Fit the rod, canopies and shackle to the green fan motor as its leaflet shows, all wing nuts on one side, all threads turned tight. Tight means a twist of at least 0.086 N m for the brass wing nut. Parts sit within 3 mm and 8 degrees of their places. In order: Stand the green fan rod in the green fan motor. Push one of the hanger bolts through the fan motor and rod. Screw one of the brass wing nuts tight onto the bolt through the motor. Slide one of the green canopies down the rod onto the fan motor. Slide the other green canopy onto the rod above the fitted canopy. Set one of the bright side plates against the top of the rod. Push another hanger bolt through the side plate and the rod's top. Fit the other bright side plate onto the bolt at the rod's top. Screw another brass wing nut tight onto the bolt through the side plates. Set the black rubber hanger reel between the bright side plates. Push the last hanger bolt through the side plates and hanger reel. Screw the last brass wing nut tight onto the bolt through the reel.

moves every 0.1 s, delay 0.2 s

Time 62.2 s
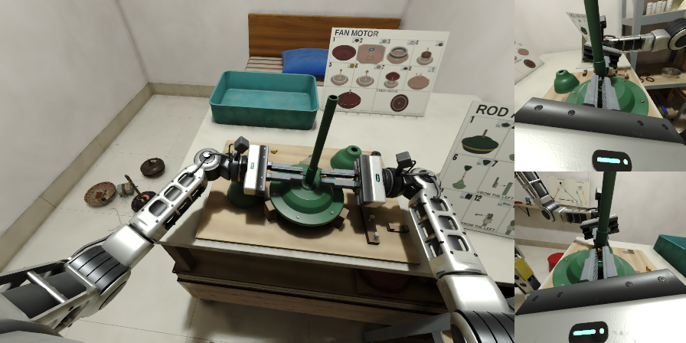C549 R537595327401500511510466593010e581592249 L527595328599508492490534407009e433594272 E508549

L501500500
hold
hold
R499499500500501502500
R499499500500502503500
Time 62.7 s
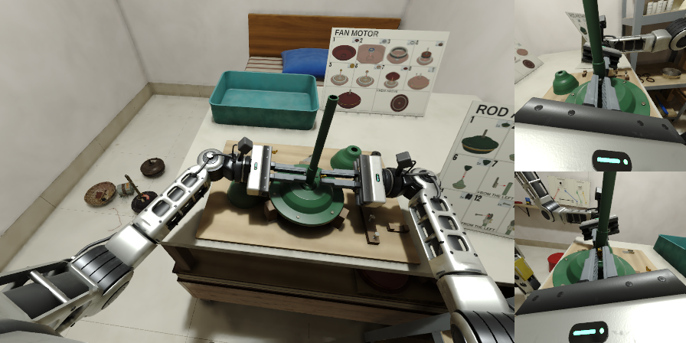C549 R537595327401500511510466593010e581592249 L528595328599508492490534407009e434594272 E508549

hold
hold
hold
R499500500
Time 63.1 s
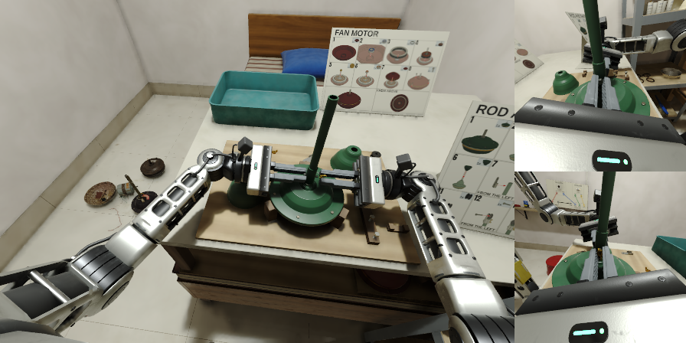C549 R536595327401497513513466593010e580593248 L528595328599508492490534407009e434594272 E508549

R498500500
R497500500
R497500500
R496500500
R496500500
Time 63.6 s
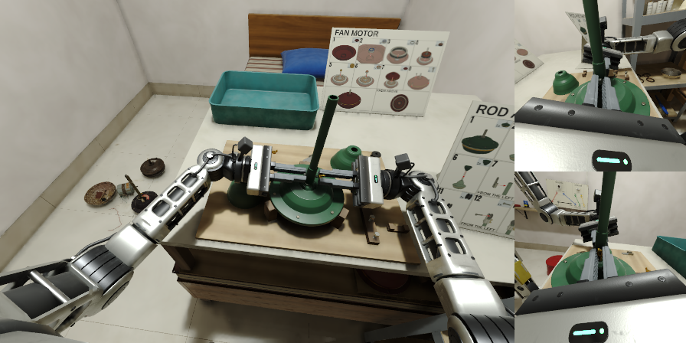C549 R536595327401497513513466593010e580593248 L528595328599508492490534407009e434594272 E508549

hold
hold
R500500500
hold
hold
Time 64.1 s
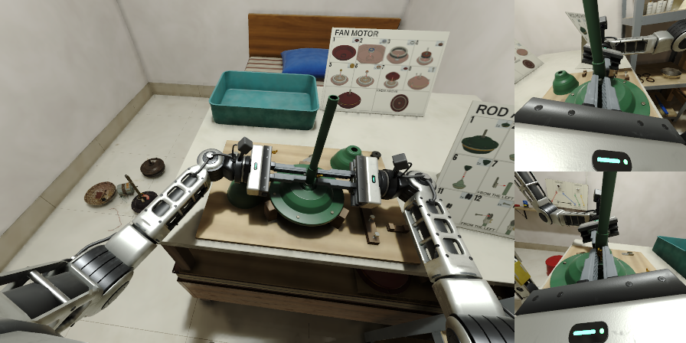C549 R534595327401497513513466593010e579594248 L528595328599508492490534407009e433594272 E508549

hold
hold
R500500500478499503500 L500500500508501499500
R500500500455499506500e502499500 L500500500516501499500
R500500500446499507500 L501500500520501498500
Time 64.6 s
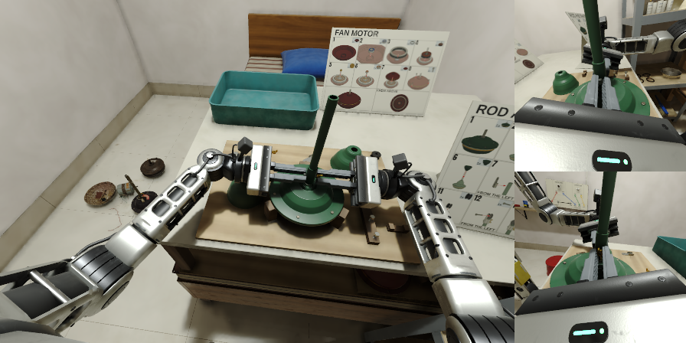C549 R534595327401497513513469594010e580593248 L528595328599508492490536407009e434594272 E508549

R500500500445498507500 L500500500520502498500
R500500500445498507500 L500500500520502499500
R500500500445498507500 L500500500520501499500
R500500500445498507500 L500500500520501498500
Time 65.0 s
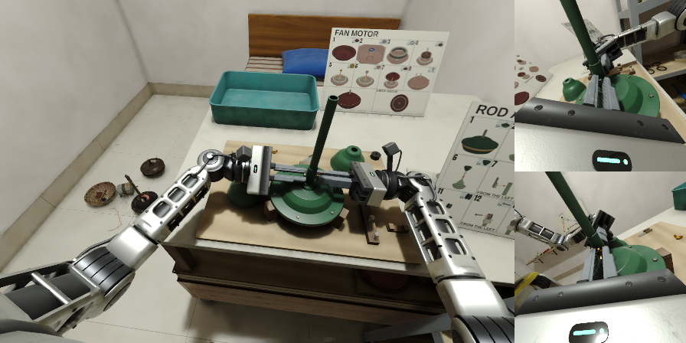C549 R534595327401497513511538592010e582593248 L528595328599507492489558419009e434594272 E508549

R500500500445498507500 L500500500520502498500
R500500500445498507500e507497499 L500500500520502499500
R500500500445499507500 L500500500519502499500
R500500500445499506500 L501500500519502499500
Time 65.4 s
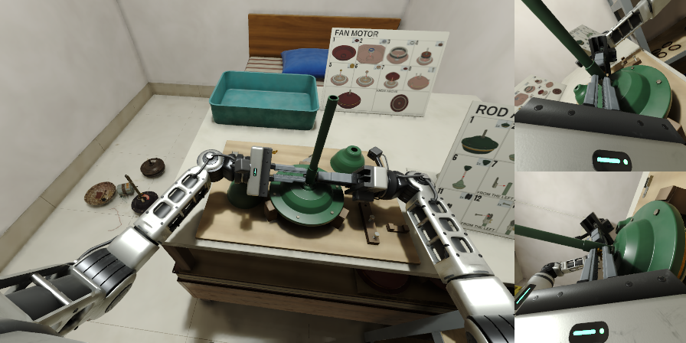C549 R534595327401497513500597526010e586591248 L528595328599507492489582443009e435595271 E508549

R501500500445498506500 L501500500520502498500
R501500500445498507500 L501500500520502498500e505502497
R500500500448498507500 L500501500518501499500
R500500500467499504500 L500500500512501500500
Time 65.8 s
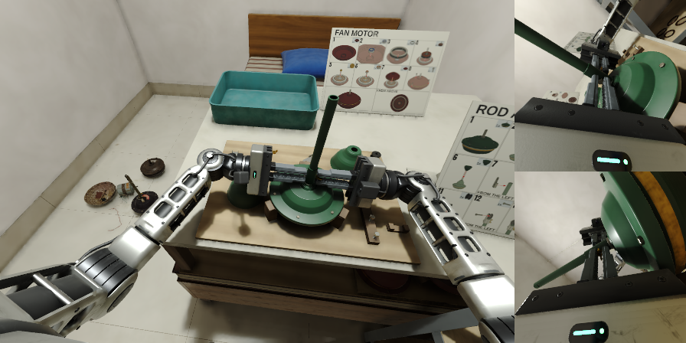C549 R534595327401497513492590457010e590589248 L528595328599507492490594466009e436595271 E508549

hold
R501500500498500500500
hold
hold
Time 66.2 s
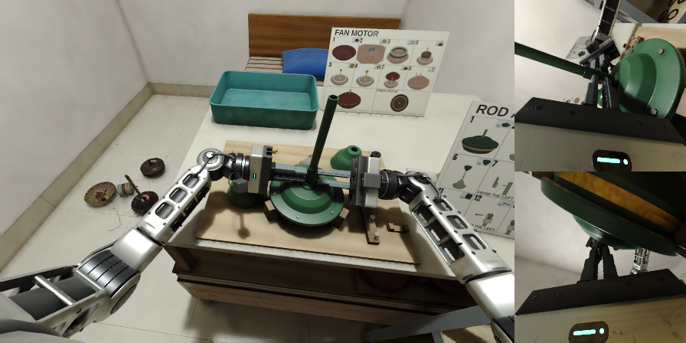C549 R534594327401497513487558419010e592587248 L528595328599508492491598484009e437595271 E508549

R503500500512500498518e496503499 L500501500477498502500
R506500499523501497500 L500501500454496504500
R505501500528501497500 L500500500444496505500
R501501500528500497500 L501500500444496505500
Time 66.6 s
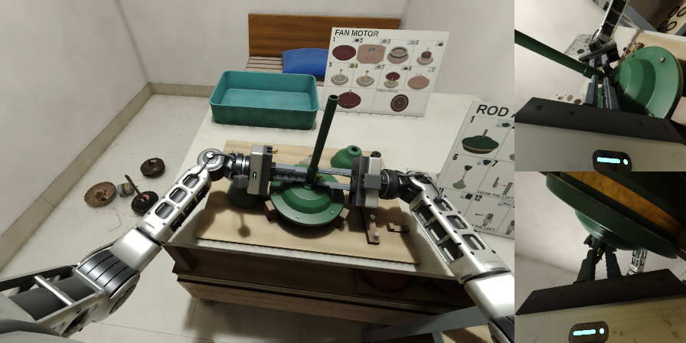C549 R535594327401497513488566426028e592588248 L528595328599507492490592462009e436595271 E508549

R500500500528501496500 L500500500444495504500
R500500500528501496500 L500500500444495504500
R500500500528501496500 L500500500444495504500e497498501
R499499500527501497500 L500500501443495504500
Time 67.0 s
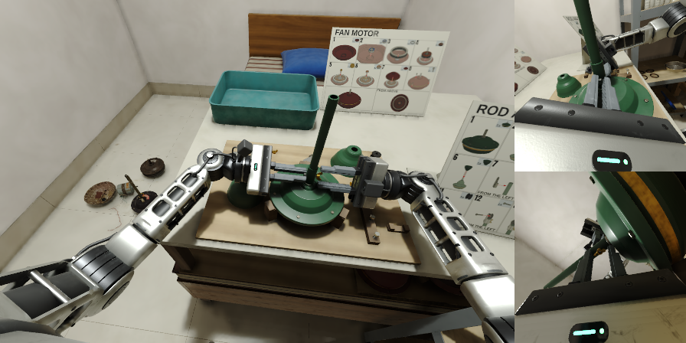C549 R536595327401497514492591459028e590589248 L528595328599508492490533406009e434594272 E508549

R497500500527501497500 L500500501443495504500
R495500501526500497500 L500500501448496504500
R496500501516500498500 L500500501467497503500
R498500500506500499500
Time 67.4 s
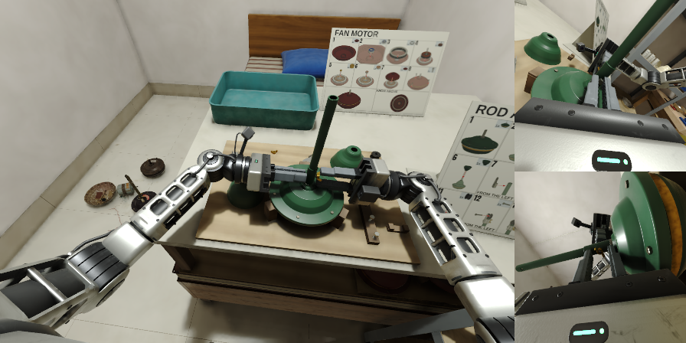C549 R535595327401497513497600499028e588590248 L528595328599507492496452412009e432593274 E508549

hold
L500500501500500500500
hold
hold
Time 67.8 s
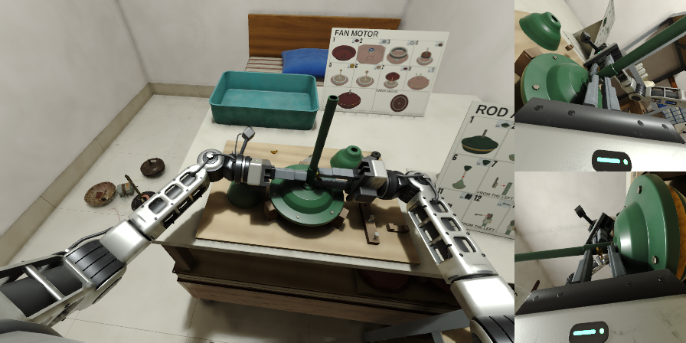C549 R534595327401497513498600509028e587591248 L528595328599508492498436423009e431592274 E508549

R500501500500500500472
hold
hold
hold
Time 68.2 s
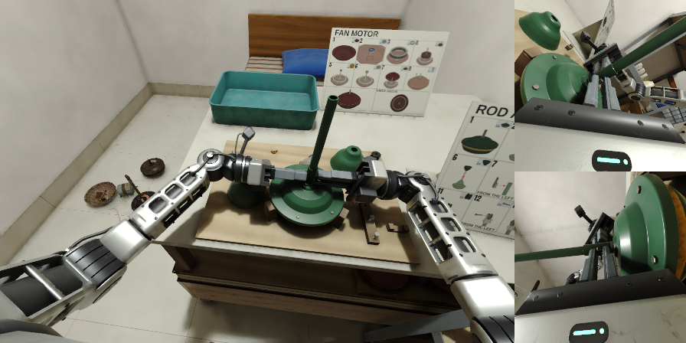C549 R534595327401497513498600509010e587591248 L528595328599508491498436423009e431592275 E508549

R500500501498500500500 L500500501504500500500
R500500501488500501500 L500500501524501498500
R500500501478500503500 L500500501545503496500
R500500500473499504500 L500500501555504495500
R501500500472499504500e503499500 L501500501556504496500
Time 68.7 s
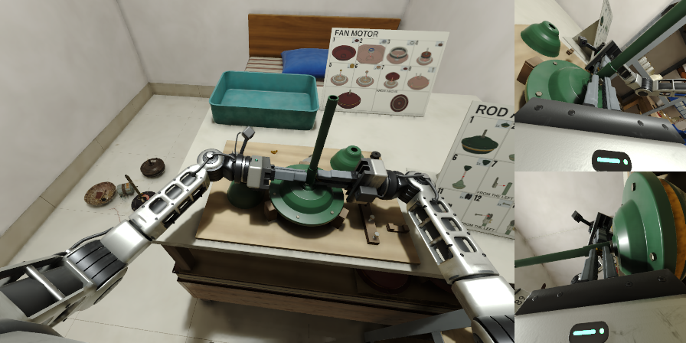C549 R534595327401497513497600497010e587590248 L528595328599508492496455411009e431592274 E508549

R501500500472499503500 L501500501556504496500
R500500500472499503500 L500500500556504496500
R500500500472499503500 L500500500556504495500
R500500500472499504500 L500501500557505495500e509503495
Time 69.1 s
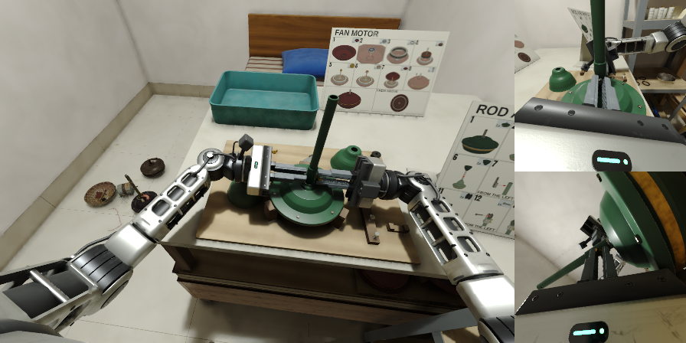C549 R534594327401497513491588453010e589589248 L528595328599508492489545411009e434594272 E508549

R500500500472499504500 L500501500557505496500
R501500500474499503500 L500501500552504497500
R501501500484499502500 L501501500533502498500
hold
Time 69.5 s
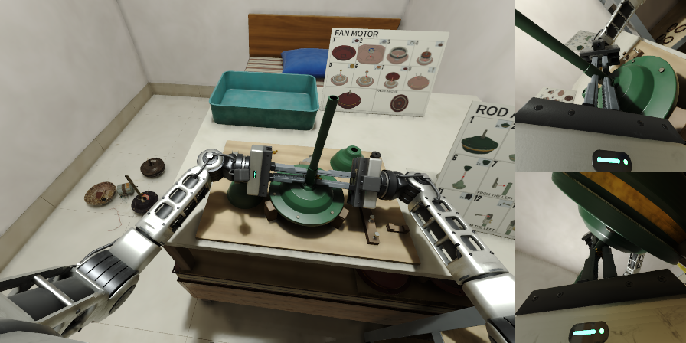C549 R534595327401497514488565425010e591588248 L528595328599507492490593465009e436595271 E508549

L500501500
hold
R501501500502500499518 L500501500497500501500
R503501500511500498500 L500501500477499502500
R506500500522501497500 L500501500456497504500
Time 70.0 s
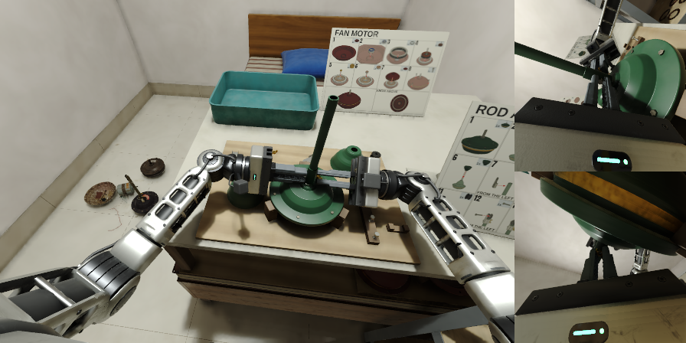C549 R534595327401497513487557419010e592588248 L528595328599507492492598483009e437595270 E508549

R504499500527501497500 L500501500446496505500
R501499499528501497500 L501500500444496505500
R499501500528501496500e492505500 L501500500443496504500e498499502
R500500500528500496500 L500500500443496504500
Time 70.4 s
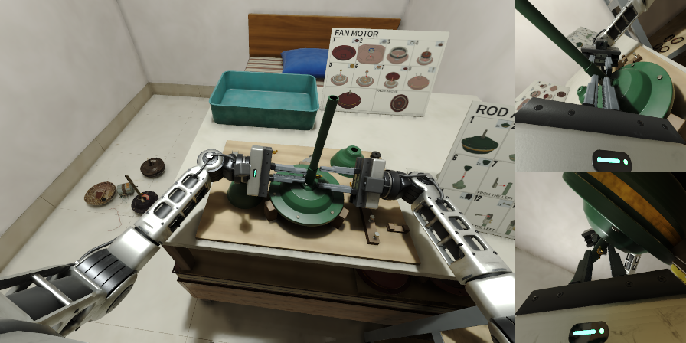C549 R536595327401497513489577437028e591588248 L528595328599508492489576436009e435595271 E508549

R500500500528500497500 L500500501444495505500
R499500500528501497500 L500500501444495505500
R497500500528501496500 L500500501444495504500
R495499501526501497500 L500500501447496504500
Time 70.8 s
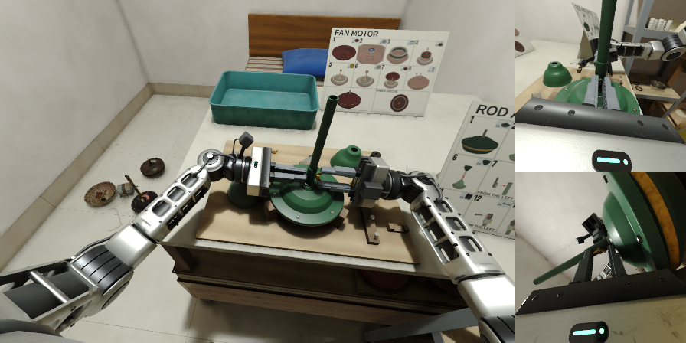C549 R536595327401497513494596474028e588590248 L528595328599508492492502400009e433594273 E508549

R496500501516500498500 L500500501467497503500
L500500501488498501500
L500500501498499500500
hold
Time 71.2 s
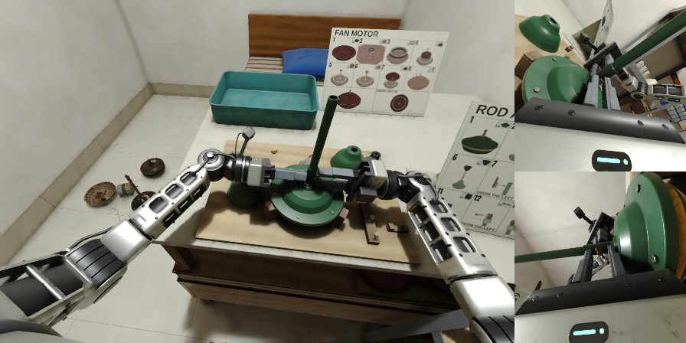C549 R534595327401497513498600509028e586591248 L528595328599508491498438422009e431592275 E508549

R500500500500501500472
hold
hold
hold
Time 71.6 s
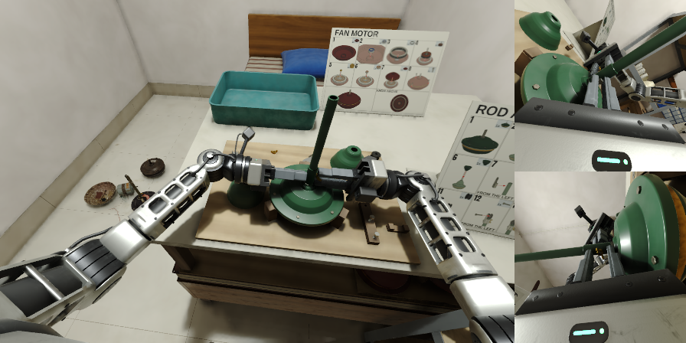C549 R534595327401497513498600509011e586591248 L528595328599508492498436423009e430592274 E508549

R500500500498499501500 L500500501504500500500
R500500500488499502500 L500500501523501498500
R500500500478499503500 L500500501544503497500
R500500500473499503500 L500500501555504496500
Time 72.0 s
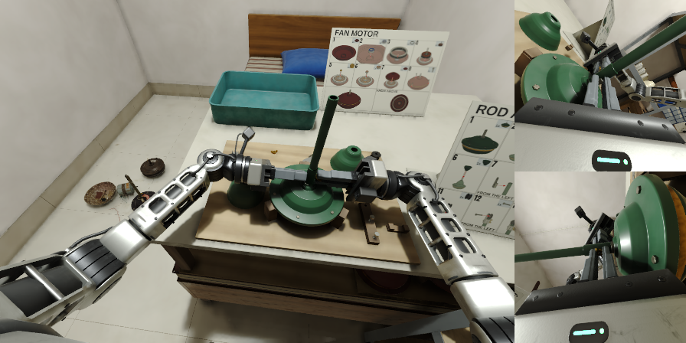C549 R534595327401497513498600508010e586591248 L528595328599508492498437422009e431592274 E508549

R500500500472499503500 L500500501558504495500e510505494
R501500501472499503500 L500500501557504495500
R501500501472499504500 L500500501556504496500
R500500501472499504500e502499500 L500500500556505496500
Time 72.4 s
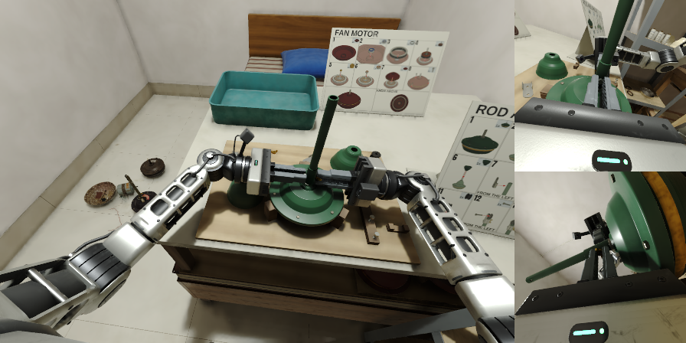C549 R534595327401497513494596472010e589590248 L528595328599508492492506401009e433594273 E508549

R500501501472499503500 L500500500556505496500
R500501500472499503500 L500501500556505496500
R501501500474500503500 L500501500553504496500
R501501500484500502500 L501501500534503497500
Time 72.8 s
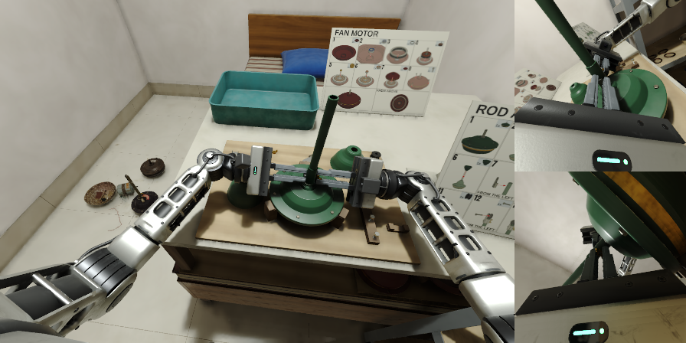C549 R534594327401497513489572432010e591588248 L528595328599508492489584446009e436595271 E508549

hold
hold
L500501500500500501500
hold
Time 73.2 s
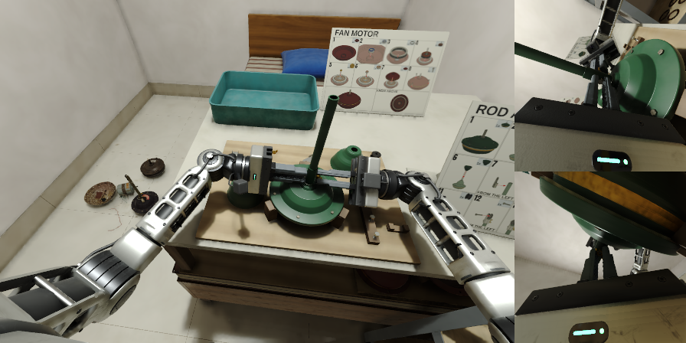C549 R534594327401497513487557419010e592588248 L528595328599507492492598484009e437595271 E508549

hold
R503501500511500498518 L500501500477498502500
R506501500523501497500 L500501500453497504500e499499501
R506501500528501496500 L500501501444496505500
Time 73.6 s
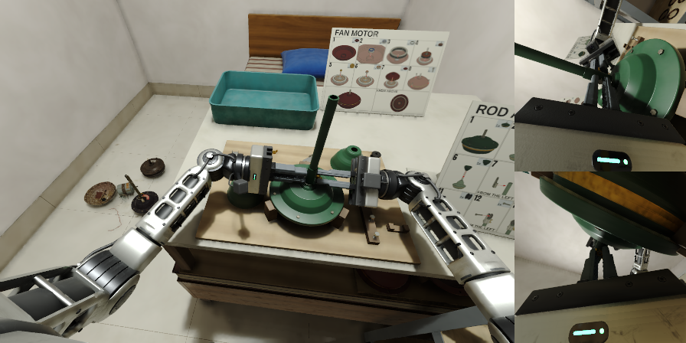C549 R534594327401497513487557419010e591588248 L528595328599507492491598484009e436595271 E508549

R502500499528500496500 L501500500443496505500
R499500500528500497500 L500500500443495505500
R499500500528501497500 L500500500444495504500
R500500500528501496500 L500500501444495504500
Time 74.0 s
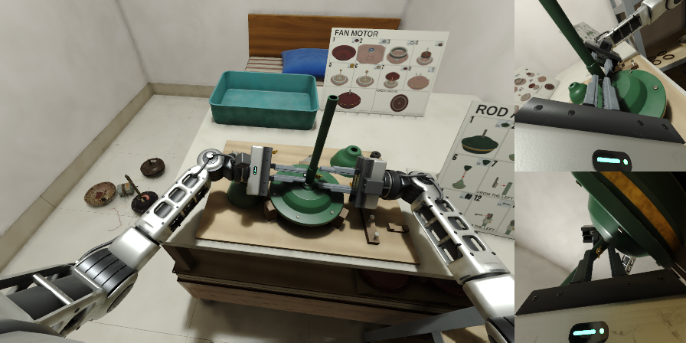C549 R536595327401497513491586450028e590589248 L528595328599508492489552415009e434594272 E508549

R500500501528501496500 L500500501444496504500
R497500501528501497500e491505500 L500500501444496504500
R495500501526501497500 L500500501448496504500
R496499500516500498500 L500500501467497503500
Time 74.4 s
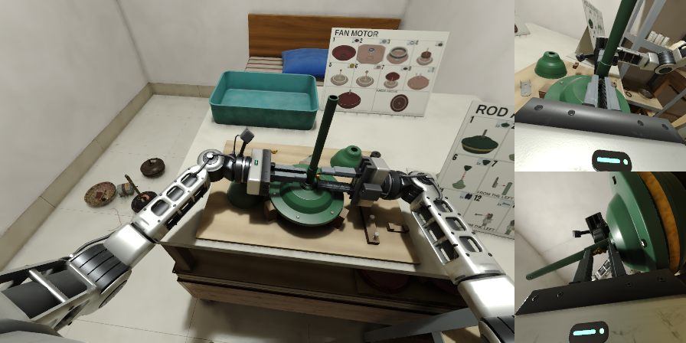C549 R536595327401497513495599484028e589590248 L528595328599507492493482402009e432593273 E508549

R498500500 L500500501487498501500
hold
hold
R500500500500500500472
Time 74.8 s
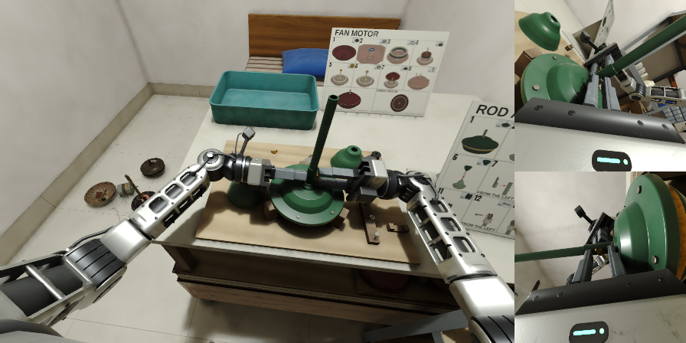C549 R534594327401497513498600509028e586591248 L528595328599507491498436423009e431592275 E508549

hold
hold
hold
R500500500498500500500 L500500501504500500500
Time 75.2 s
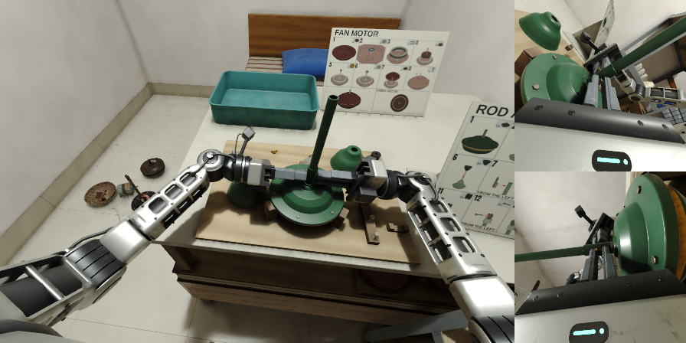C549 R534595327401497513498600509010e586591248 L528595328599507492498436423009e430592274 E508549

R500500500488500502500 L500500501524501499500e506503497
R500500500478499503500 L500500501545503497500
R500500500473499503500 L500500501555504496500
R500500500472499503500 L500500501557504495500
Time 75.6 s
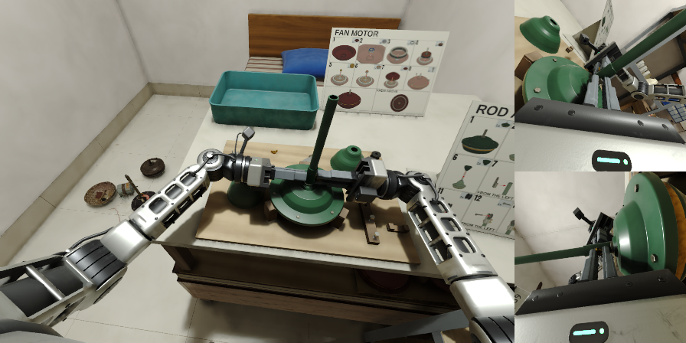C549 R534595327401497513497600502010e586591248 L528595328599508492497447415009e431593274 E508549

R500500501472499504500 L500500500556504495500
R500500501472499504500 L500500500556504496500
R500500500472499503500 L500500500556505496500
R500500500473499503500 L500501500556505496500
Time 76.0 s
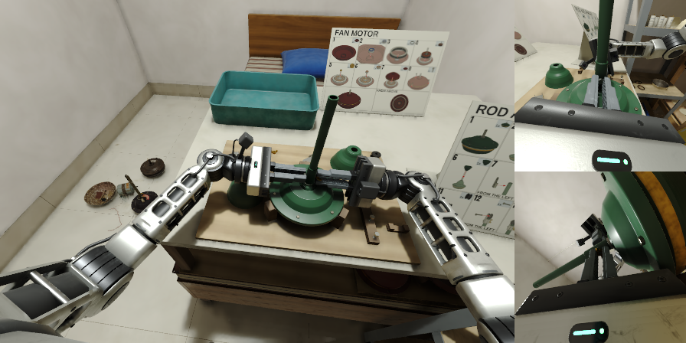C549 R534595327401497513492592462010e589589248 L528595328599507492491526404009e434594272 E508549

R500501500473499504500 L501501500556505496500
R500501500474499503500e501499500 L501501500553504496500
R500501500483499502500 L501501500534503498500
hold
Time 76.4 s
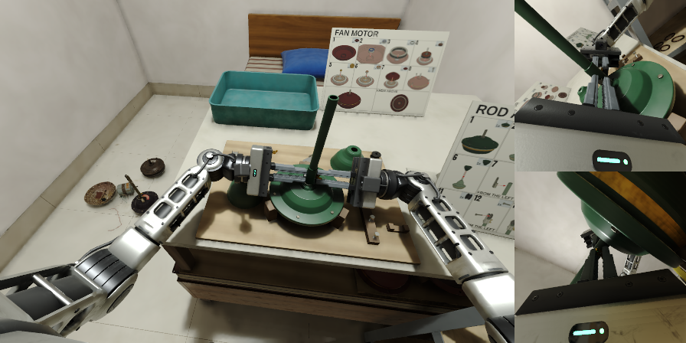C549 R534594327401497513488569428010e591588248 L528595328599507492490589455009e436595271 E508549

R500501500499500500500
hold
R501501500502500499518 L500501500496499501500
R503501500512500498500 L500501500477498502500e501501499
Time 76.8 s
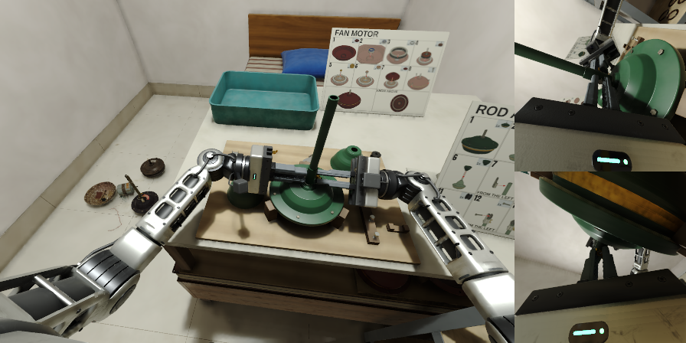C549 R534594327401497513487557419010e591588248 L528595328599507492491598484009e436595271 E508549

R505501500522501497500 L500501500456497504500
R504500500527501497500 L501501500446496504500
R502499500528501497500 L501501500444496505500
R500500500528501496500 L500500500443496505500
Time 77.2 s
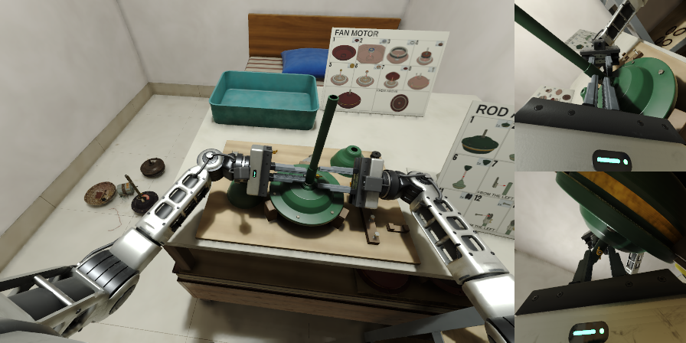C549 R536595327401497513489577437028e590589248 L528595328599507492489576436009e436595271 E508549

R500500500528500496500 L500500500443496505500
R500500500528500497500 L500500500444495504500
R499500500528501497500 L500500501444495504500e496498502
R497500500528501496500 L500500501444496505500
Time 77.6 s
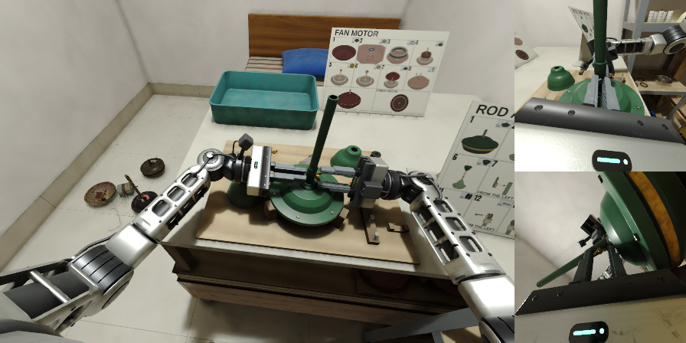C549 R536595327401497513494596474028e588590248 L528595328599507492492502400009e433594273 E508549

R495499501526501496500 L500500501448496505500
R496500501516500498500 L500500501467497503500
L500500501488498501500
L500500501498499500500
